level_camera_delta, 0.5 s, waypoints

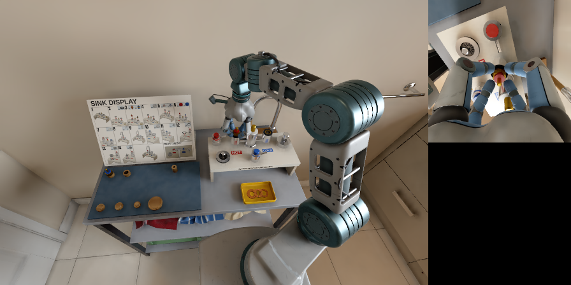R 89 529 505, 1 100 0, 85 -1 53, 33, tips 0 -26 157, 26 0 157, 0 26 157, -26 0 157. Base. Head -5 50. Camera 722, 0 77 64, 100 0 0

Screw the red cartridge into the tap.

R500500500499381500501t500500500i500500500m500500500r500500500 B500500500 E501499
